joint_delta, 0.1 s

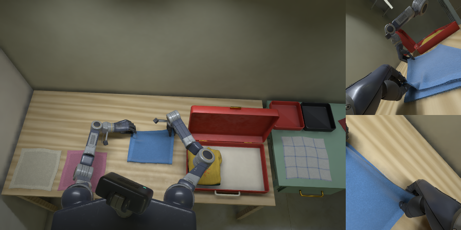R joints 27 65 -80 55 61 -77 25, 569 -181 817, -50 -2 -87, 87 4 -50, 0, tips 15 44 122, 20 59 125, 4 55 124, -12 52 122, -27 54 109. L joints 18 45 -36 36 99 -73 -99, 587 55 817, 10 -54 -84, -15 82 -55, 0, tips 20 -47 122, 22 -60 127, 4 -50 123, -12 -49 122, -28 -51 110. Torso joints 587. Base. Camera -142 -152 2450, 46 -3 -89, -1 -100 3

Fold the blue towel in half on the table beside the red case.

R499499500500499500501500t503523488i500483493m501493497r500500500l500500500 L501500500499500499499500t499478488i498523491m501504498r500500500l500500500 B500500500
